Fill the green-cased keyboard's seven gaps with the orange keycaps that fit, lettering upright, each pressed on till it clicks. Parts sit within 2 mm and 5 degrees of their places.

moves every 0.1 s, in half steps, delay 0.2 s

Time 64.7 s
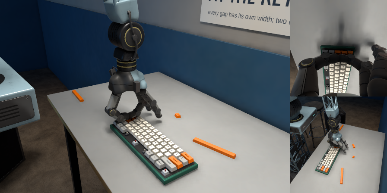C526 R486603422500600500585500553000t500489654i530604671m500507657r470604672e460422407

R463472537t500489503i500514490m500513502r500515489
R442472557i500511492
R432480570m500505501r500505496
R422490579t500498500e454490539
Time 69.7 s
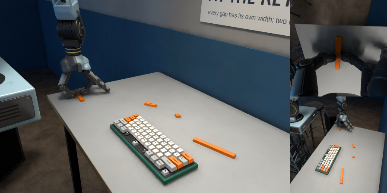C526 R430609483500600500586500551010t500482658i530625657m500515660r470621660e424430448

Rt500501498i500498502m500497497r500502498
R500500500t500503497i500493506m500494496r500498502
Rr500494505
R500496500t500505498i500492506m500494497r500492506
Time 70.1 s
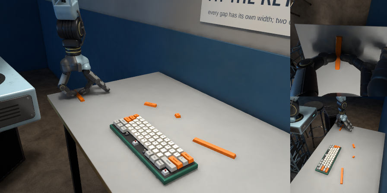C526 R430609483500600500586500551008t500482658i530624657m500513660r470621661e424429448

R504486499502504499500i500492506r500492506
R509474496502510499500i500492506r500494504
R520466480500524500500i500492505r500494504
R531466465498540501500i500492505r500495503
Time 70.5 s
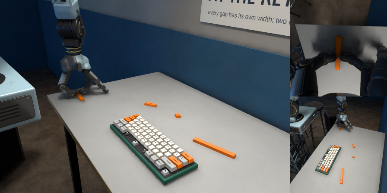C526 R430608483500600500587500550008t500482658i530615665m500513660r470613667e424429447

R542468449500554500500i500492505r500494503
R548472440500564500500i500492505r500495503
R554476431500570500500i500492504r500495503
R557480426500574500500i500495502r500494503
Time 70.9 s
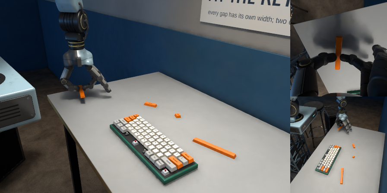C526 R435601478500600500595500530008t500482658i530607670m500513660r470607671e424423439

R558482423500576500500i500497501r500497502
R555482423498576501500i500496502r500498501
R557486421497576500500r500498501
R557488421499576498500i500497501r500499500
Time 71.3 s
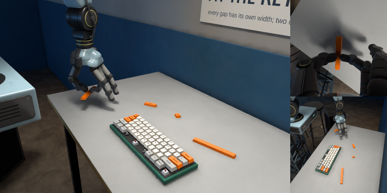C526 R448596461500600501596500471008t500482658i530598675m500513660r470600674e427418429

R554490421499576498500
R555490420499576498500r500499500e521492467
R555494420498576501500r500498501e523494471
R557494419500576500500e521496475
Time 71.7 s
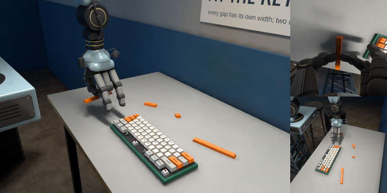C526 R460593445500600501564500424008t500482658i530594676m500513660r470599675e430415421

R555496420499576498500r500497501e519498479
R553498419497576500500
R553500419497576500500
R554502418499576498500
